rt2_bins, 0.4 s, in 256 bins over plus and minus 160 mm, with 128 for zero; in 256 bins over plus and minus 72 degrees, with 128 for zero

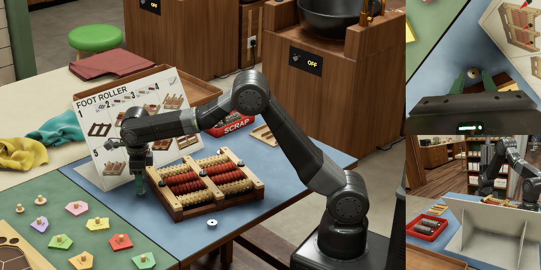R 634 258 39, 0 0 -100, 61 -79 0, 40. Base. Camera -529 1541 1168, 51 -71 -48, -81 -58 -1

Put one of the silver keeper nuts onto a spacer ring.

0 126 127 109 128 128 127 215 128 128 128
